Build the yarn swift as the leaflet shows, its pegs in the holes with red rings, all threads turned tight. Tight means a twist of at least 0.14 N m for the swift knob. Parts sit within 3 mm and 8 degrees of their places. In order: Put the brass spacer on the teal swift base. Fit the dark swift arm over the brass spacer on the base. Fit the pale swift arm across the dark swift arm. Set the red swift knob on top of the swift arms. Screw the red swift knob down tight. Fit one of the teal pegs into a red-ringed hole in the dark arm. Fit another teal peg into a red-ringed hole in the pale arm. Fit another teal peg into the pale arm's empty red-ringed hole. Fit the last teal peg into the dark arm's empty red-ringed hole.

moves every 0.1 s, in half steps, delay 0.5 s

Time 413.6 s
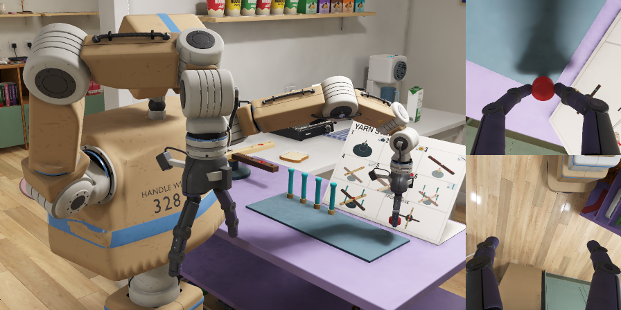C518 R490598433500600500554500584126t500426646i500574647e435532446 L617662607500600501532499595028t500522645i500478646e565572591

L484440535500476500500
L474428557500468500500
L465436573500466500500
L459446582500464500500
L455452587500464500500
L449458587500464500500
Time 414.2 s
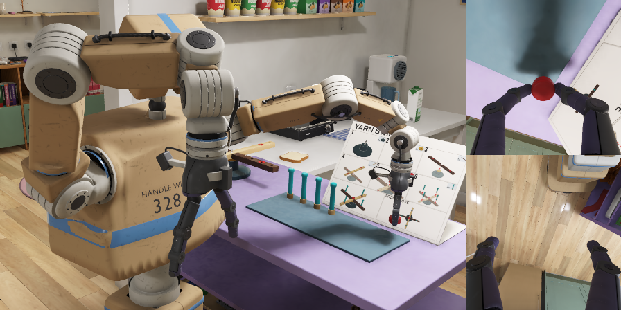C518 R490598433500600500554500584126t500426646i500574647e435532446 L616658609500600501527499596028t500522645i500478646e563567593

L444464588499464502500
L443470586499464502500
L443476580502466501500
L451482565502472501500
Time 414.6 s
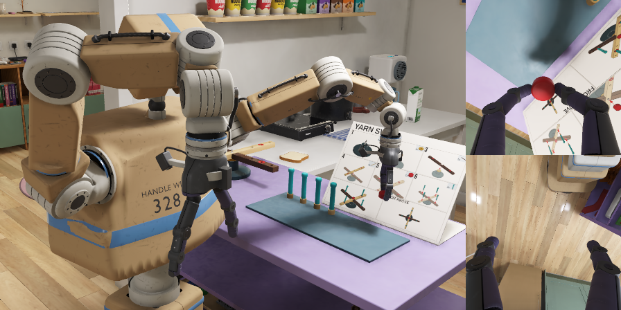C518 R490598433500600500554500584126t500426646i500574647e435532446 L608645627500600500498500600028t500522645i500478646e559557601

L462486548502480501500
L479492523502490501500
hold
L496496499
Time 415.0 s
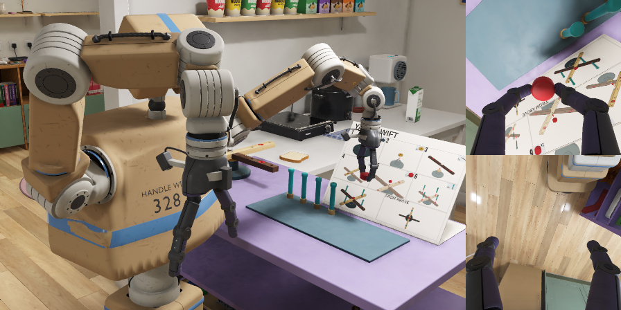C518 R490598433500600500554500584126t500426646i500574647e435532446 L596639645500600499472501596028t500522645i500478646e554551609

hold
hold
B495501500
B485504500
